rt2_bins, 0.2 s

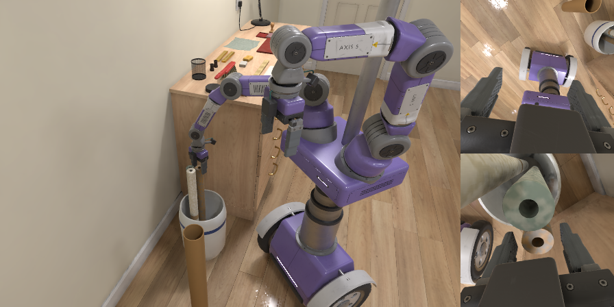R 398 -497 568, 0 0 -100, 36 -93 0, 62. L 420 170 1172, 0 0 -100, 0 -100 0, 94. Camera 799 687 1604, -35 -72 -60, -90 43 1

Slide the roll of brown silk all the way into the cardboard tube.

0 128 128 128 128 128 128 195 128 128 128 128 128 128 0
